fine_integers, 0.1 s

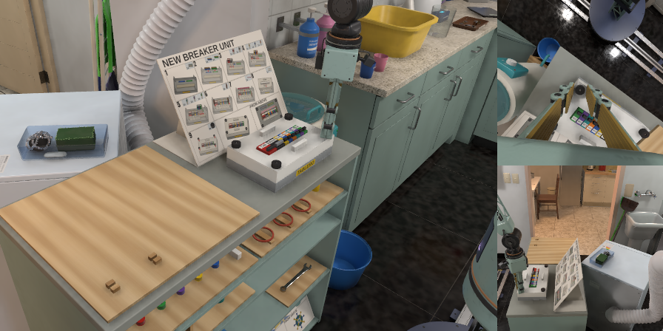R 612 38 927, 0 0 -100, -47 88 0, 34. Base. Camera 84 1038 1511, 52 -65 -55, -75 -65 6
61187,3759,92725,-7540,30463,18,3358,0,0,0

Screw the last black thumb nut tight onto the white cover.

61162,3716,93375,-7531,30465,18,3361,-1,-18,0
